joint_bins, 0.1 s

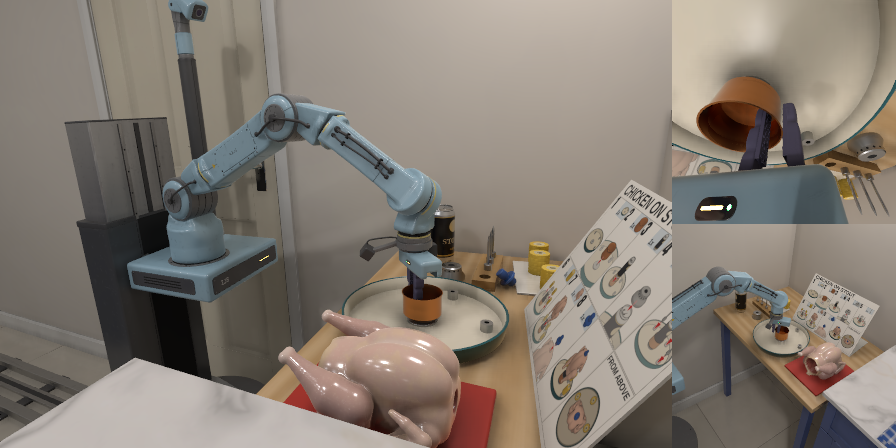R joints 6 56 -3 68 -14 66 -67, 701 -85 52, -1 1 -100, -63 77 1, 15. Torso joints 470. Base. Camera 899 -835 401, -42 87 -26, 91 42 -5

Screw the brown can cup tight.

136 127 138 131 118 126 91 53 128 128 128 128
